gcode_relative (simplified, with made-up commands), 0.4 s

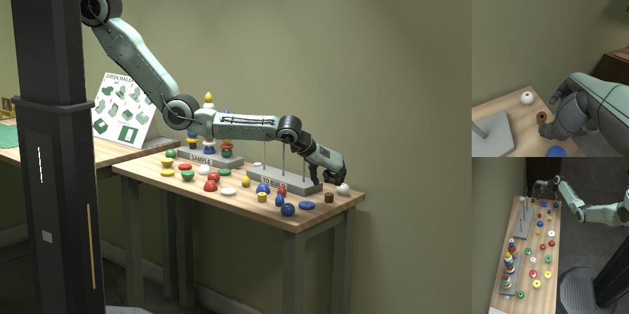R 484 -594 79, 38 22 -90, 49 -87 0, 33, tips 19 20 149, 19 92 150, 8 52 90, -13 48 80. Camera -1238 -1545 738, 76 59 -28, 61 -79 0

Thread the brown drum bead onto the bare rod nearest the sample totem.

G91 G1 X1.1 Y-5.5 Z-9.4 A0.1 B0.0 C-1.0 S32.5
